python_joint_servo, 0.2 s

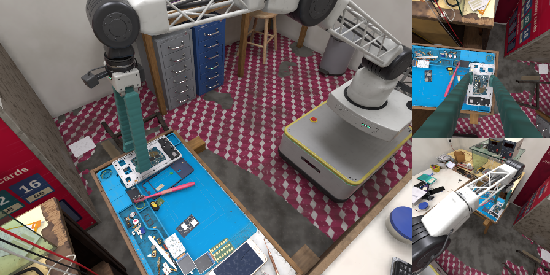R joints 10 54 35 1 83 -8, 1215 -189 814, 14 0 -99, -2 -100 0, 70. Torso joints 177. Camera 1302 332 1435, -37 -54 -76, -81 59 -3
arm.servo_j([0.170, 0.948, 0.617, 0.022, 1.441, -0.148])
arm.gripper.move(0.070)
torso.move(0.177)

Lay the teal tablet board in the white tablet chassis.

arm.servo_j([0.174, 0.853, 0.774, 0.030, 1.318, -0.155])
